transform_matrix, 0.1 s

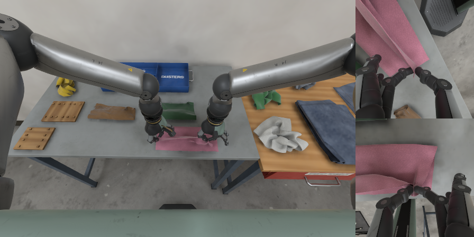R 452 -141 50, -1 -1 -100, 0 -100 1, 0, tips 0 -11 143, 23 88 141, 0 5 144, -23 78 145. L 459 89 49, 0 0 -100, -79 62 0, 0, tips 0 9 144, 23 -77 146, 0 -7 146, -23 -78 145. Base. Head 0 54. Camera 129 0 664, 58 0 -81, 0 -100 0
right matrix: 1.000 0.003 -0.008 0.452 0.003 -1.000 -0.008 -0.141 -0.008 0.008 -1.000 0.050; gripper: 0.000; thumb: 0.000 -0.011 0.143; index: 0.023 0.088 0.141; middle: 0.000 0.005 0.144; ring: -0.023 0.078 0.145
left matrix: -0.617 -0.787 -0.004 0.459 -0.787 0.617 -0.004 0.089 0.006 0.001 -1.000 0.049; gripper: 0.000; thumb: 0.000 0.009 0.144; index: 0.023 -0.077 0.146; middle: 0.000 -0.007 0.146; ring: -0.023 -0.078 0.145
base: 0.000 0.000 0.000
head: -0.001 0.949

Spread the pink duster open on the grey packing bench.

right matrix: 1.000 0.004 -0.008 0.453 0.004 -1.000 -0.008 -0.141 -0.008 0.008 -1.000 0.054; thumb: 0.000 0.000 0.138; index: 0.023 0.089 0.140; middle: 0.000 -0.011 0.136
left matrix: -0.617 -0.787 -0.004 0.460 -0.787 0.617 -0.004 0.089 0.006 0.001 -1.000 0.052; thumb: 0.000 -0.002 0.139; index: 0.023 -0.078 0.145; middle: 0.000 0.014 0.135
head: -0.003 0.949
